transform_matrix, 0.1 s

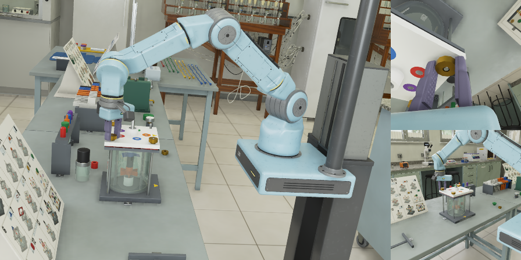R 653 188 983, 0 0 -100, 71 70 0, 25. Base. Camera 664 1474 1421, -19 -94 -29, -98 16 12
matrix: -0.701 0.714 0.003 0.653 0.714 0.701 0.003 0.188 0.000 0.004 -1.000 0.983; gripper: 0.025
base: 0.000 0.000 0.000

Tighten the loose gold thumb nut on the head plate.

matrix: -0.258 0.966 0.004 0.657 0.966 0.258 0.001 0.181 0.000 0.004 -1.000 0.983; gripper: 0.015
